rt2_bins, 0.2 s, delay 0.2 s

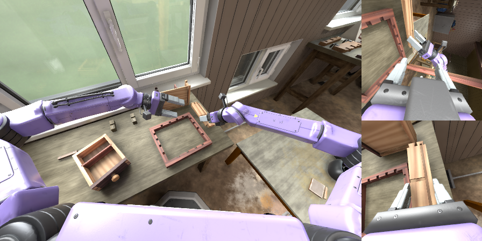R 551 -116 60, 49 43 -76, 47 -87 -18, 57. L 492 38 184, 12 -91 -39, 6 -38 92, 75. Base. Head 3 53. Camera 125 5 582, 61 3 -79, 6 -100 0

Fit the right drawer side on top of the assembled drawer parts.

0 124 135 135 152 143 130 130 149 140 123 106 125 129 52 128 128 128 128 128
